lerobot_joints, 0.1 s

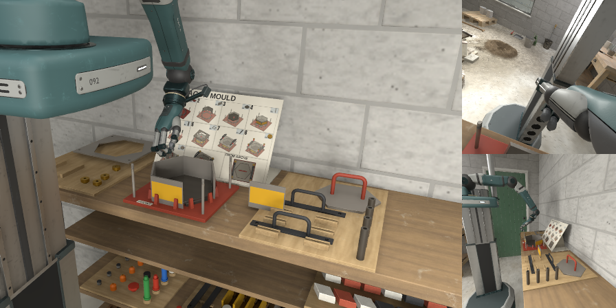R joints -93 77 68 73 -152, 64 448 166, 28 -6 -96, -32 -95 -4, 0, tips 60 98 79, 23 67 96, 5 69 102. Torso joints 964. Base. Camera 476 -495 553, -25 90 -35, 96 27 3
{"j1.pos": -93.2, "j2.pos": 77.5, "j3.pos": 67.7, "j4.pos": 72.9, "j5.pos": -152.4, "grip.pos": 0, "thumb_x.pos": 60.3, "thumb_y.pos": 97.7, "thumb_z.pos": 78.9, "index_x.pos": 23.0, "index_y.pos": 67.0, "index_z.pos": 96.5, "middle_x.pos": 5.0, "middle_y.pos": 68.9, "middle_z.pos": 102.2, "t1.pos": 964.5, "forward.pos": 0.0, "left.pos": 0.0, "turn_left.pos": 0.0}

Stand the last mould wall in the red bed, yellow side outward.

{"j1.pos": -91.2, "j2.pos": 76.4, "j3.pos": 69.3, "j4.pos": 68.8, "j5.pos": -141.1, "grip.pos": 0, "thumb_x.pos": 64.1, "thumb_y.pos": 95.9, "thumb_z.pos": 79.4, "index_x.pos": 23.0, "index_y.pos": 68.9, "index_z.pos": 98.7, "middle_x.pos": 4.9, "middle_y.pos": 71.4, "middle_z.pos": 104.5, "t1.pos": 964.5, "forward.pos": 0.0, "left.pos": 0.0, "turn_left.pos": 0.0}
